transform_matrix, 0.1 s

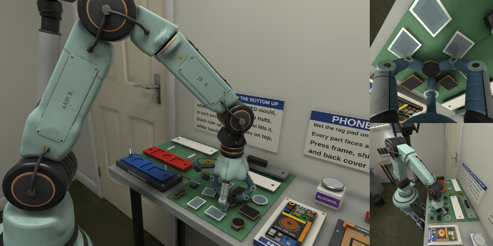R 411 -34 -1, 0 0 -100, 66 75 0, 35, tips 0 -26 132, 21 13 132, -22 13 132. Base. Camera 147 -530 422, 25 91 -33, 96 -27 0
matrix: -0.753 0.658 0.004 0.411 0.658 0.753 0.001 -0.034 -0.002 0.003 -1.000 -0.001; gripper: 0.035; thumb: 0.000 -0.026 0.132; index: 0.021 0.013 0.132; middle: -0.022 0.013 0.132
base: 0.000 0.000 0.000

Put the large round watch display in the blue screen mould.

matrix: -0.747 0.665 0.004 0.406 0.665 0.747 0.001 -0.028 -0.002 0.003 -1.000 0.021; gripper: 0.020; thumb: 0.000 -0.024 0.131; index: 0.018 0.011 0.131; middle: -0.019 0.012 0.131
